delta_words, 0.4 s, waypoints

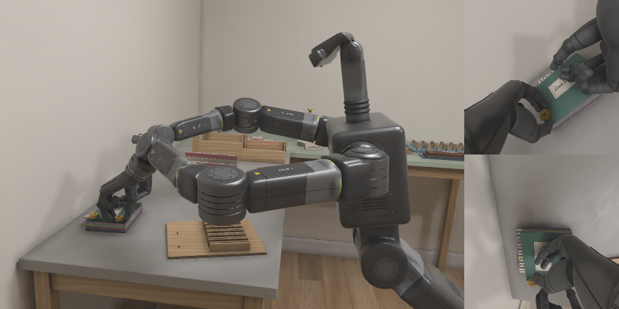R -323 409 1140, -66 32 -68, 22 95 23, 13, tips 15 33 124, 23 61 125, 6 61 125, -10 40 66, -21 39 60. L -288 431 1050, -1 100 0, 98 1 -17, 25, tips 16 -26 124, 24 -66 125, 6 -67 125, -10 -41 63, -22 -40 55. Base. Camera 477, 1 23 97, 100 -4 0

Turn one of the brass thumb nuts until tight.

R down 14 tipaway 0 open 8t500500500i500500500m500514502r500500500l500499500 L left 1 down 1 cw 2 tipright 1 close 7t499496500i500504500m500503500r500501502l501501504 B500500500
